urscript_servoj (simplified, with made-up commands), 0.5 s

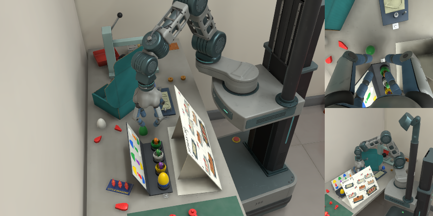R joints 55 -84 22 103 0 55 -84, 494 54 103, 0 0 -100, -39 92 0, 53, tips 0 -36 157, 36 0 157, 0 36 157, -36 0 158. Torso joints 485. Base. Camera 727 990 1026, -22 -71 -67, -94 33 -4
servoj([0.9550, -1.4647, 0.3777, 1.8010, -0.0018, 0.9568, -1.4616])
rq_move(170)
set_thumb([0.000, -0.036, 0.157])
set_index([0.036, 0.000, 0.157])
set_middle([0.000, 0.036, 0.157])
set_ring([-0.036, 0.000, 0.158])
set_torso([0.485])
set_base([0.000, 0.000, 0.0000])

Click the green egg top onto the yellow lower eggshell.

servoj([0.9703, -1.3833, 0.4732, 1.7857, 0.0012, 0.8827, -1.4991])
rq_move(169)
set_thumb([0.000, -0.037, 0.157])
set_middle([0.000, 0.037, 0.157])
